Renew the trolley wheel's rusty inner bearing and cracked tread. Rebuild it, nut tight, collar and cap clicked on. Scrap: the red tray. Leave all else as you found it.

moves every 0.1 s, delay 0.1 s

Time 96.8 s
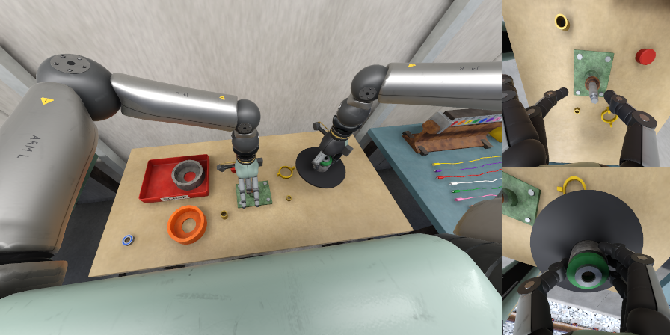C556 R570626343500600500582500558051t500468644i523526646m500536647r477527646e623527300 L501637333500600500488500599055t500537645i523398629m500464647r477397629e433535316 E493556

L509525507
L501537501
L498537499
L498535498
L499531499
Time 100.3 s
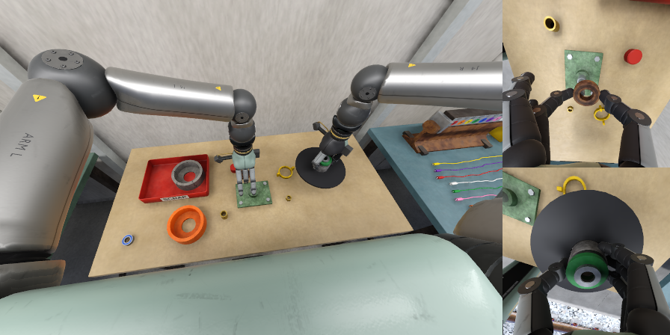C556 R570626343500600500582500558051t500467644i523526646m500536646r477527646e623527300 L490636340500600500488500599036t500528645i523419643m500474646r477416642e427534315 E493556

L448511509i500504502r500504502
L449511509e469502491
L451510509r500503501e471500490
L450510509
L449511508r500503501
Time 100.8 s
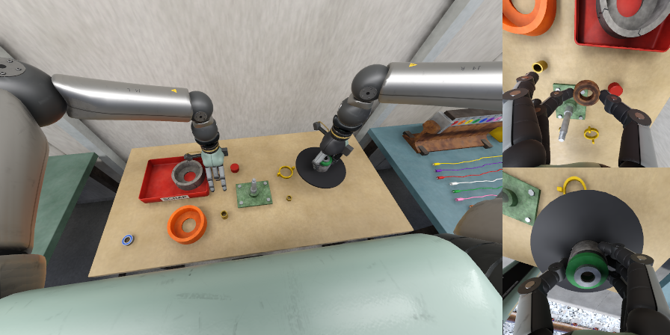C556 R570626343500600500582500558051t500467644i523526646m500536646r477527646e624527300 L466642345500600500488500599036t500528645i523422645m500474646r477420644e412534311 E493556

L449512509
L448512509
L450511509
L449510509e482502489
L450510509
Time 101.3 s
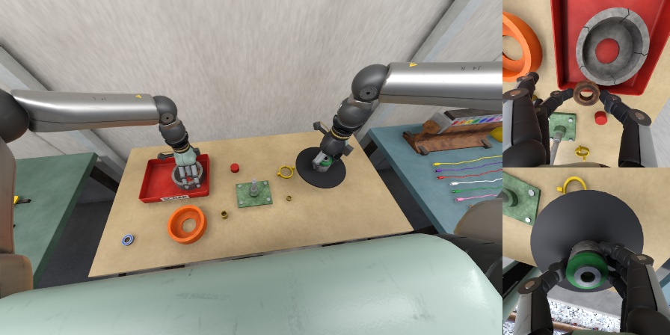C556 R570626343500600500582500558051t500467644i523526646m500536646r477527646e624527300 L435649351500600500488500599036t500528645i523423645m500474646r477422645e395537302 E493556

L451510510
L450511509501500500500
L450511509e489516492
L450511509e490517494
L452511508e493520496
